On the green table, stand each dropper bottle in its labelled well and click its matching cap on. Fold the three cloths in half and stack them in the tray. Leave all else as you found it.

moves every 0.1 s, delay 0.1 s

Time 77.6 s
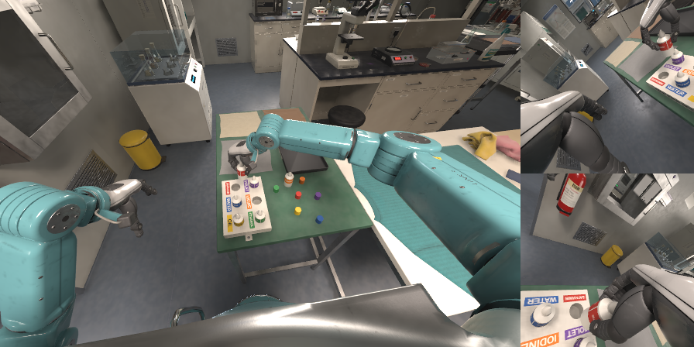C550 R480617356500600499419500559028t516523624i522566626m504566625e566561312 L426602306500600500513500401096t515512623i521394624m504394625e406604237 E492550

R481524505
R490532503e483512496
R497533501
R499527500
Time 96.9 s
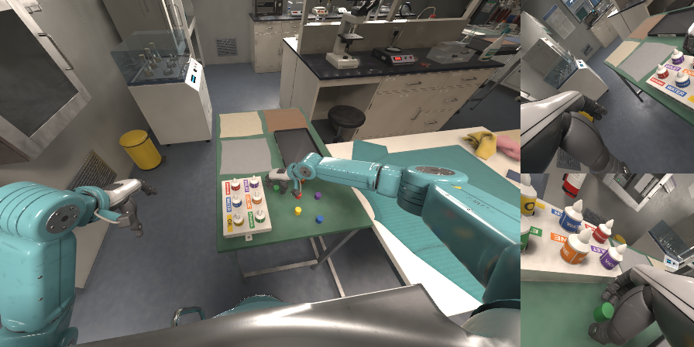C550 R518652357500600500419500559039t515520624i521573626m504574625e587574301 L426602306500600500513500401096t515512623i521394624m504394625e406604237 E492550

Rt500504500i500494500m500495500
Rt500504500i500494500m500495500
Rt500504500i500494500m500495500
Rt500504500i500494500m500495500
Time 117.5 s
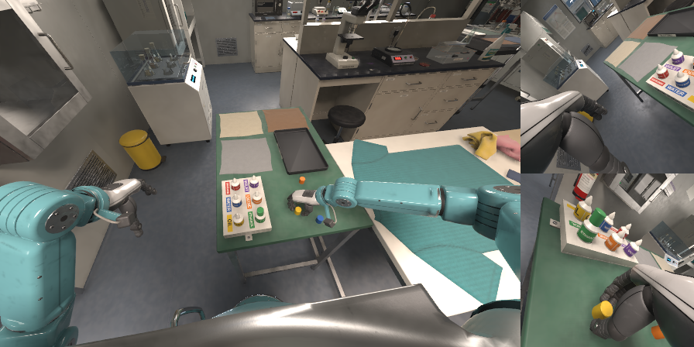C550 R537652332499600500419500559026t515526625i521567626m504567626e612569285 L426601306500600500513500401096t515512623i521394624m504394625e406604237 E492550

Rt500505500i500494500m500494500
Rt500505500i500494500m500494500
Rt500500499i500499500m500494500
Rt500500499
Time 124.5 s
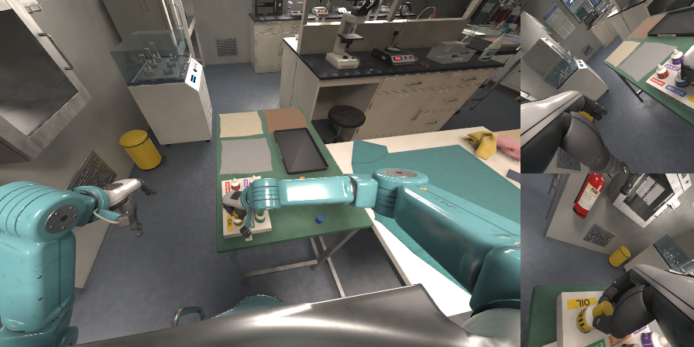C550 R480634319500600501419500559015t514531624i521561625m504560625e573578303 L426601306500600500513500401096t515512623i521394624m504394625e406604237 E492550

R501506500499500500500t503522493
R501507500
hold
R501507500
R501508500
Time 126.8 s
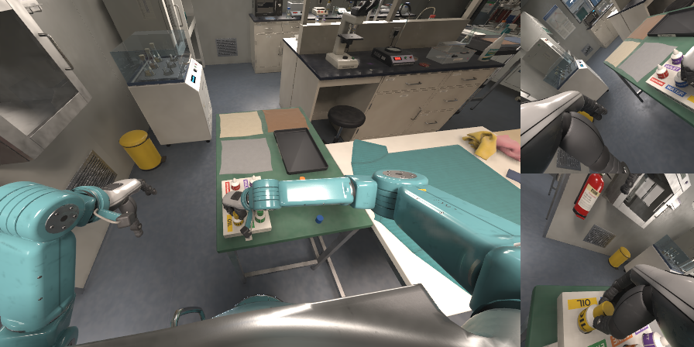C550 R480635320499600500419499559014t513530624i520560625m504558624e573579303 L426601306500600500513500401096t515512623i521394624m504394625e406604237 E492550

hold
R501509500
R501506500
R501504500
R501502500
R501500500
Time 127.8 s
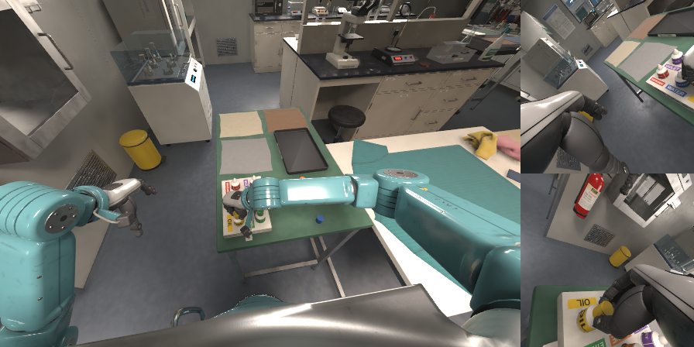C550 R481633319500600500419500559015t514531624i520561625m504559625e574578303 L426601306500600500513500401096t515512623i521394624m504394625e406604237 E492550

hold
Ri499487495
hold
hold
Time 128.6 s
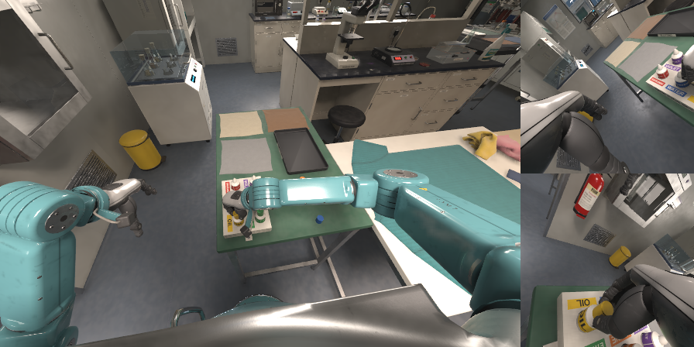C550 R481634319500600500419500559015t514530624i520561625m504559625e574578303 L426601306500600500513500401096t515512623i521394624m504394625e406604237 E492550

hold
hold
Rt502514496i500490497m501496498
Rt500505499i500496499m500499499
Rt500499500i500501500m500501500
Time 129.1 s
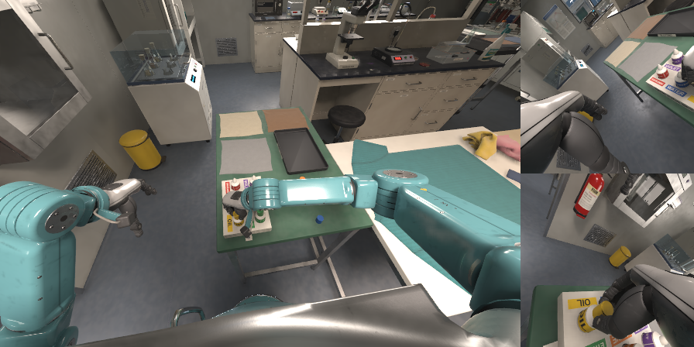C550 R481634319500600500419500559016t514530624i521561625m504559625e574578303 L426601306500600500513500401096t515512623i521394624m504394625e406604237 E492550

Rt500499500i500501500m500501500
Rt500499500i500502500m500502500
Rt500498500i500502500m500503500
Rt500495500i500506500m500508500
Rt501490499i500511499m500512500
Rt501490500i500511500m500513501
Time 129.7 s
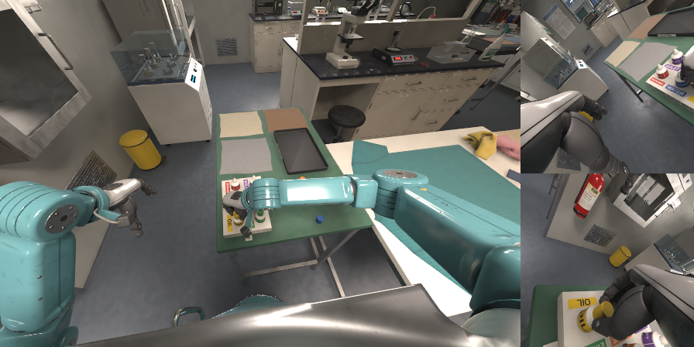C550 R481634319500600500419500559026t514525625i521567626m504566625e574578303 L426601306500600500513500401096t515512623i521394624m504394625e406604237 E492550

Rt501494500m500508500
Rm500504500
hold
hold
hold
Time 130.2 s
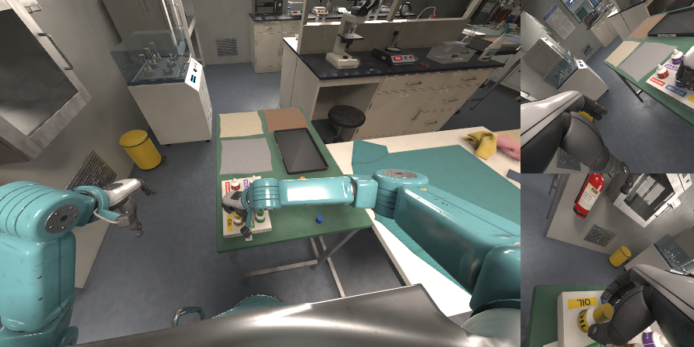C550 R481634319500600500419500559044t515517624i521576626m504576625e574578303 L426601306500600500513500401096t515512623i521394624m504394625e406604237 E492550

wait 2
R500496500
R500491500
R501483500
R503478500
R509477501
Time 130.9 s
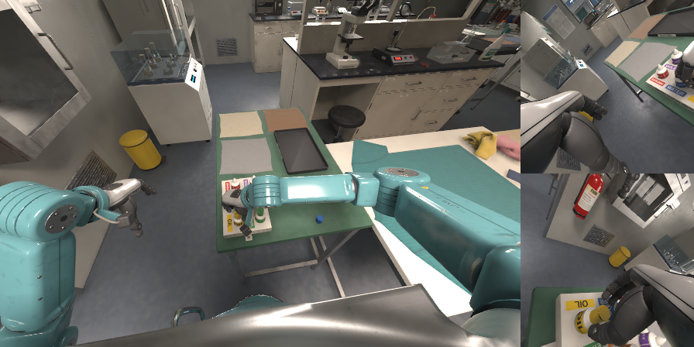C550 R481629319500600500419500559044t515517624i521576626m504576625e575576304 L426601306500600500513500401096t515512623i521394624m504394625e406604237 E492550

R517479501
R529488502
R537496502e536489493
R541501503e540488490
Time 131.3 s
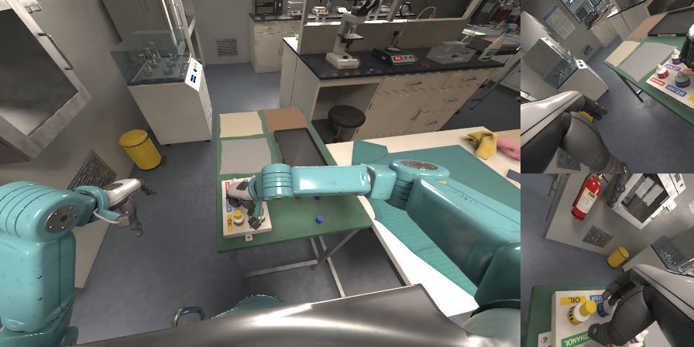C550 R490622320500600500419500559044t515517624i521576626m504576625e585571303 L426601306500600500513500401096t515512623i521394624m504394625e406604237 E492550

R542502503
R543503502
R543502502
R543502503
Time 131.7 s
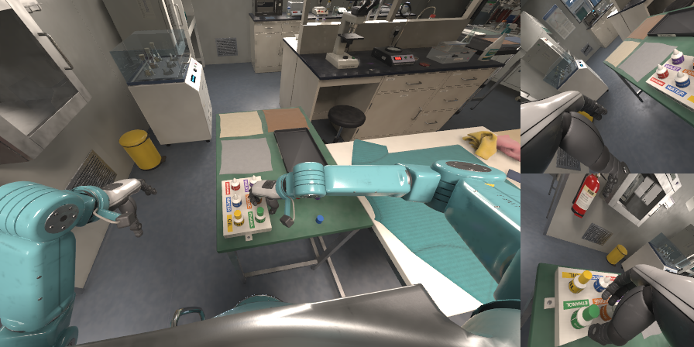C550 R508623320500600500419500559044t515517624i521576626m504576625e602567296 L426601306500600500513500401096t515512623i521394624m504394625e406604237 E492550

R542502503
R542502503
R543502503
R543503503
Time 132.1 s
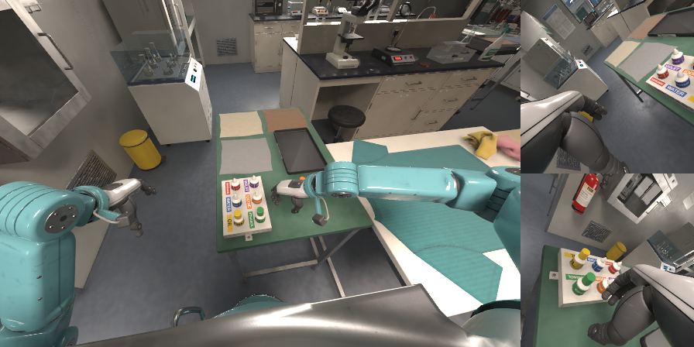C550 R525624322500600500419500559044t515517624i521576626m504576625e615560286 L426601306500600500513500401096t515512623i521394624m504394625e406604237 E492550

R543503502
R543503503
R542503503
R538505503
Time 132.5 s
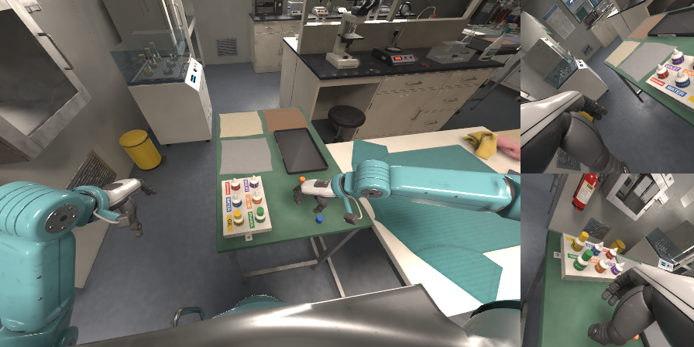C550 R543625323500600500419500559044t515517624i521576626m504576625e625553275 L426601306500600500513500401096t515512623i521394624m504394625e406604237 E492550

R534510502
R524521501
R514531501e498504502
R505537501
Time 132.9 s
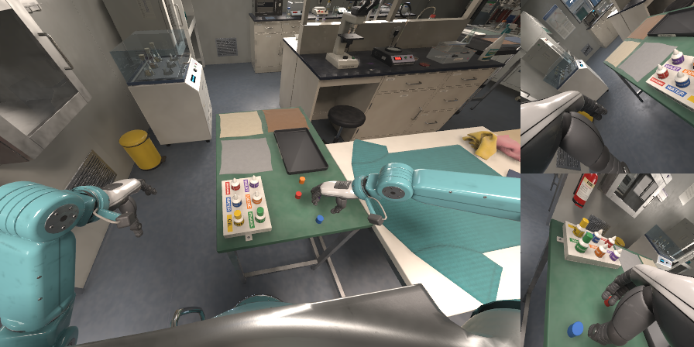C550 R556631323500600500419500559044t515517624i521576626m504576625e627552271 L426601306500600500513500401096t515512623i521394624m504394625e406604237 E492550

R501539501
R500537499
R500530500501500500500
R500521500
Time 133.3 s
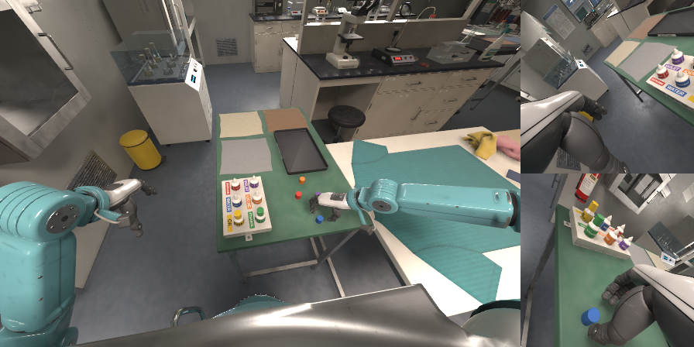C550 R557647323500600500419500559044t515517624i521576626m504576625e624559274 L426602306500600500513500401096t515512623i521394624m504394625e406604237 E492550

R500513500
hold
hold
hold
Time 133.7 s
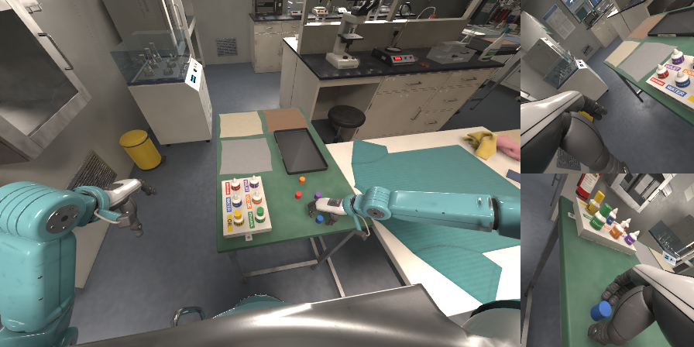C550 R557652323500600500419500559044t515517624i521576626m504576625e623561275 L426602306500600500513500401096t515512623i521394624m504394625e406604237 E492550

R499500500t500506500i500495500m500495500
hold
R499500499t500506500i500494500m500495500
Rt500505500i500494500m500495500
Rt500505500i500494500m500495500
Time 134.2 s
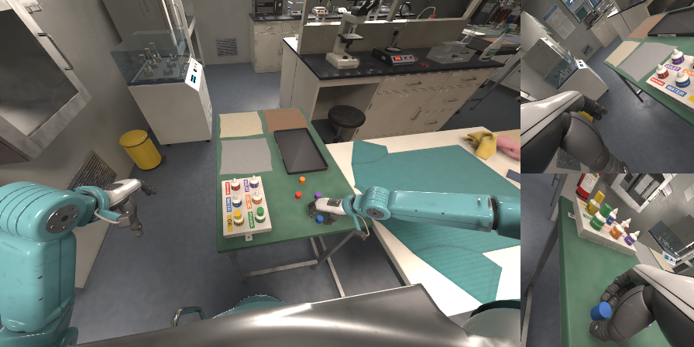C550 R556652323500600500419500559032t515523625i521570626m504571625e623561275 L426602306500600500513500401096t515512623i521394624m504394625e406604237 E492550

Rt500504500i500494500m500495500
Rt500505500i500494500m500495500
Rt500505500i500494500m500495500
Rt500505500i500494500m500495500
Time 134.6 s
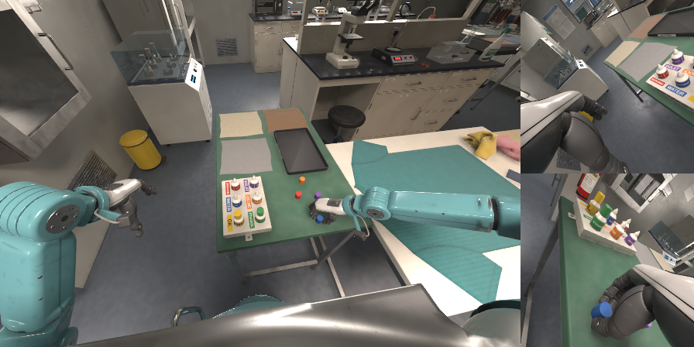C550 R556652323500600500419500559021t515528625i521563626m504565625e623561275 L426602306500600500513500401096t515512623i521394624m504394625e406604237 E492550

Rt500499500i500499500m500495500
Ri500500499m500495500
Rt500504499i500495499m500499500
Rt501510498i500493498
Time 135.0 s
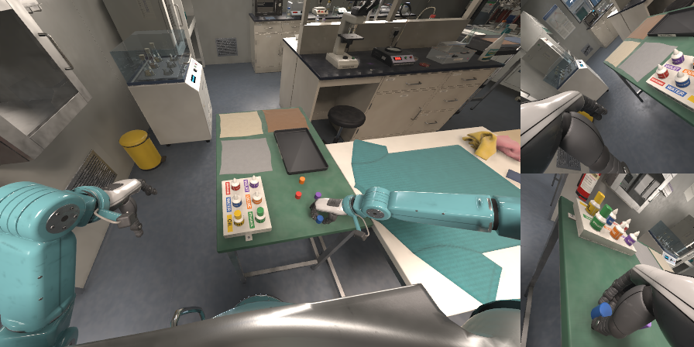C550 R556651323500600500419500559019t515527625i521562626m504560626e623561275 L426602306500600500513500401096t515512623i521394624m504394625e406604237 E492550

Rt501512497i500492498m500500499
hold
Rt501510498m501498499
hold
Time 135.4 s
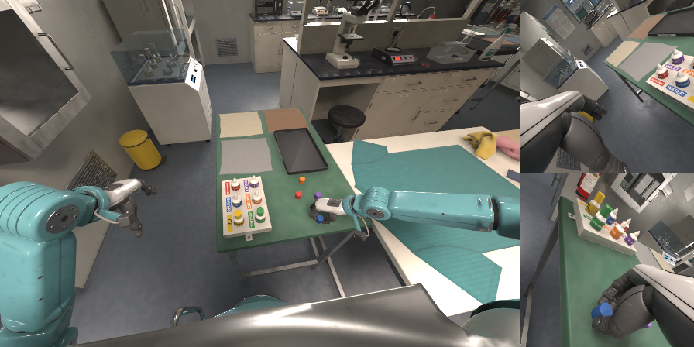C550 R556651323500600500419500559016t514530625i521561626m504561625e623561275 L426602306500600500513500401096t515512623i521394624m504394625e406604237 E492550

R500497500
R500492500
R500484500
R500477500
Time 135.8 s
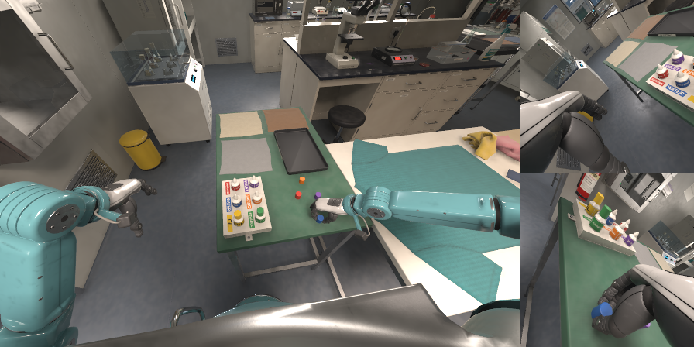C550 R556649323500600500419500559017t514529625i522561626m505561625e624559274 L426602306500600500513500401096t515512623i521394624m504394625e406604237 E492550

R500468501t502510498
R500461500
R499457500
R497458500499500500500t502511497i499492498
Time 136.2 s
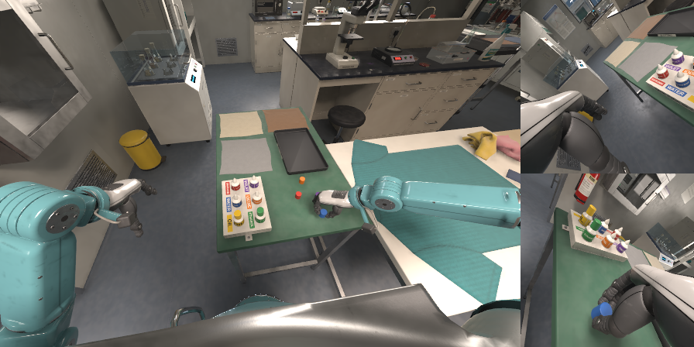C550 R556635323500600501419500559016t515529625i522561626m505561625e627552270 L426602306500600500513500401096t515512623i521394624m504394625e406604237 E492550

R491464502m500497499
R483472504
R472483506t502511497i499491497
R463493507e484509528
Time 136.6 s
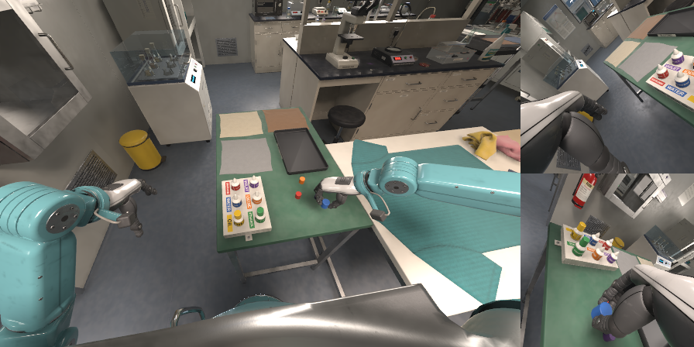C550 R551621324500600500419500559016t515530625i521561626m504561625e626551273 L426602306500600500513500401096t515512623i521394624m504394625e406604237 E492550

R457498508
R456499508
R456499508
R456500508
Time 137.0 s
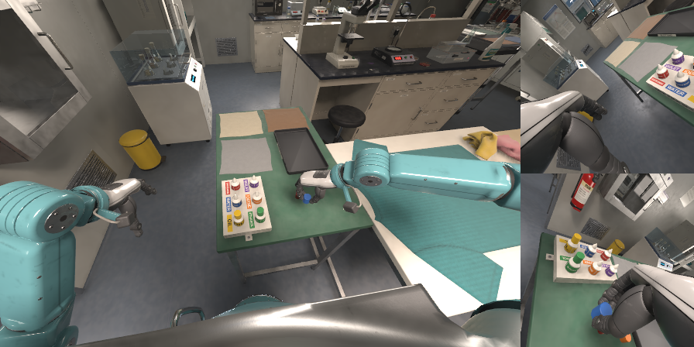C550 R534620327500600499419500559016t515530625i521561626m504561625e617556286 L426601306500600500513500401096t515512623i521394624m504394625e406604237 E492550

R455501508
R455500509
R455500508e463509526
R456500508
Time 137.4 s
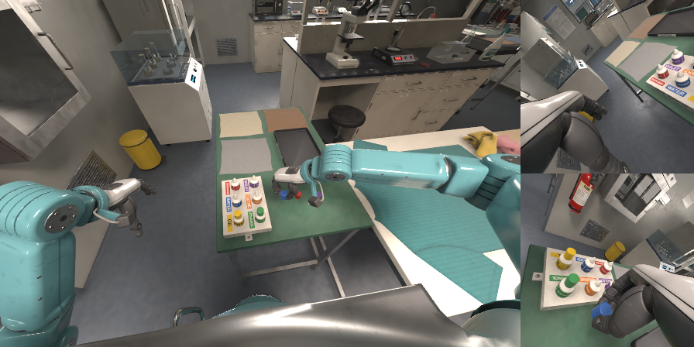C550 R515620331500600499419501559016t515530625i521561626m504561625e602561298 L426601306500600500513500401096t515512623i521394624m504394625e406604237 E492550

R456500508
R456500508
R455500508
R456500508
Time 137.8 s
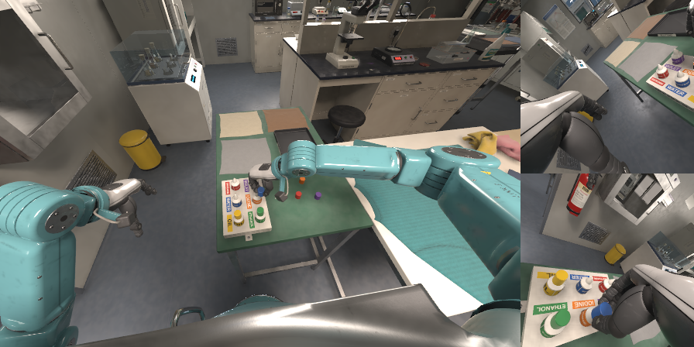C550 R496620335500600499419501559016t515530625i521561626m504561625e585565306 L426601306500600500513500401096t515512623i521394624m504394625e406604237 E492550

R459502507
R464505507
R475510505
R486513503e485504500
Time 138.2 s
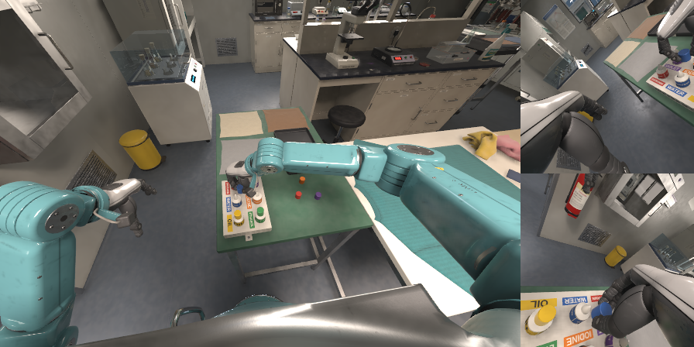C550 R480621338500600499419501559016t515530625i521561626m504561625e570567309 L426601306500600500513500401096t515512623i521394624m504394625e406604237 E492550

R495513501
R498510500
hold
hold
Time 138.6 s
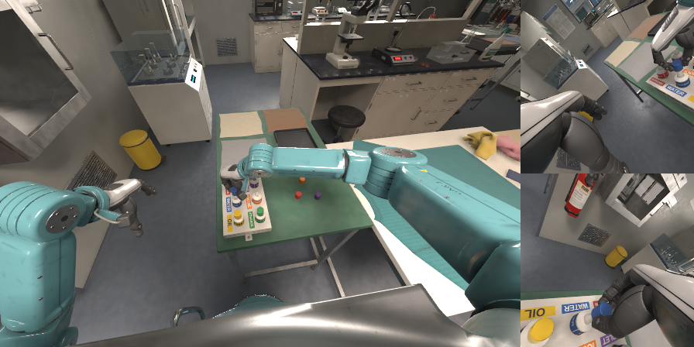C550 R478627338500600499419500559016t515530625i521561626m504561625e568569309 L426602306500600500513500401096t515512623i521394624m504394625e406604237 E492550

hold
R501501500
R501503500
R500504500
R500504500501500500500
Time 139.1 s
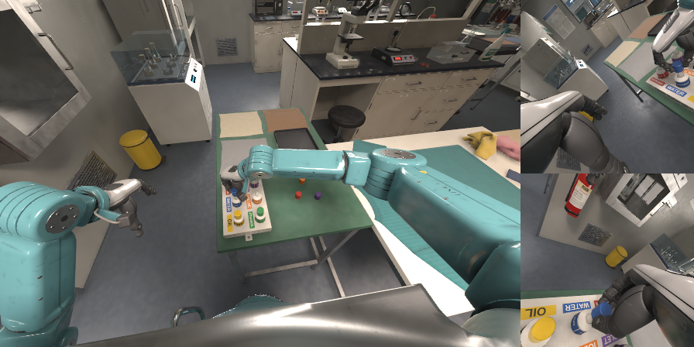C550 R478627338500600500419500559016t515530625i521561626m504561625e568569308 L426601306500600500513500401096t515512623i521394624m504394625e406604237 E492550

R500504499
R500505499
R500505500
R500505500
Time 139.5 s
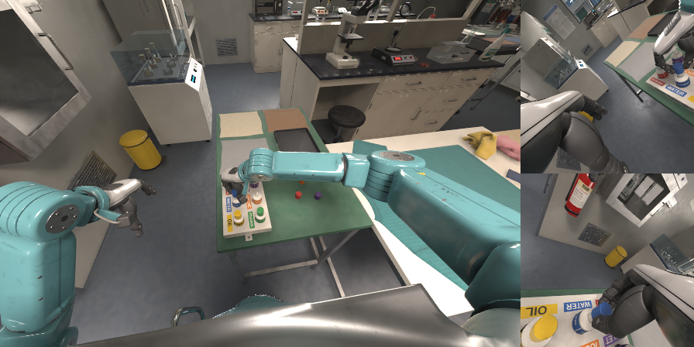C550 R478629338500600500419500559016t515530625i521561626m504561625e568570308 L426601306500600500513500401096t515512623i521394624m504394625e406604237 E492550

R501505500
R500505500
R500505501
R500505500
